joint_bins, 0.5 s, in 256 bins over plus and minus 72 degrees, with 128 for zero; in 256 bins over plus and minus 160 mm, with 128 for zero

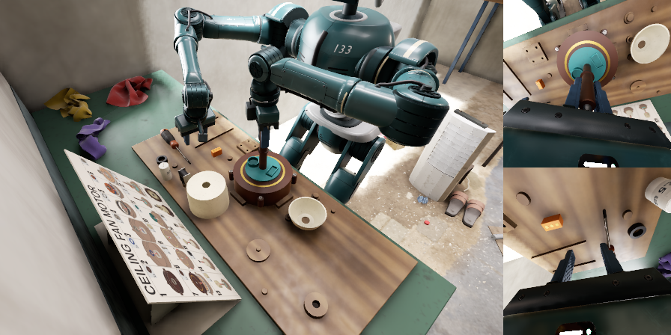R joints 101 32 -111 97 -89 95 -19, 459 -204 908, -5 -37 -93, 99 -14 0, 48. L joints 106 25 -92 108 -75 90 -128, 385 44 1011, 0 -1 -100, 52 85 -1, 22. Torso joints 360. Base. Camera 784 460 1485, -46 -54 -71, -75 66 -1

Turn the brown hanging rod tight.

128 128 128 128 128 128 128 111 128 128 128 128 128 128 106 39 128 128 128 128
